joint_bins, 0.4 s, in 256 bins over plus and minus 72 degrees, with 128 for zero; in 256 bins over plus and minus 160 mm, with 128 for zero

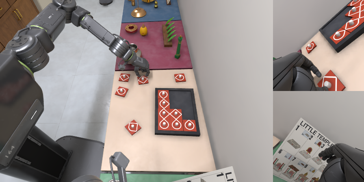R joints 121 38 -111 106 -102 68 -109, 556 -120 277, 0 0 -100, 100 0 0, 81, tips 13 -10 103, 18 89 104, 3 90 105, -11 90 102, -24 88 86. L joints 91 102 -119 121 41 -41 57, 386 452 41, 0 0 -100, -97 -24 0, 13, tips 12 -22 104, 13 -58 105, 6 -36 62, -8 -34 55, -18 -33 50. Torso joints 582. Base. Camera 531 -122 703, -19 57 -80, 97 22 -7

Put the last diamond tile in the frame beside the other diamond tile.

128 128 128 128 128 128 128 255 128 128 128 128 128 128 128 128 128 128 128 128 128 128 128 126 125 123 125 120 132 136 20 128 125 128 128 132 128 128 128 128 128 128 128 128 128 128 128 128 128 128
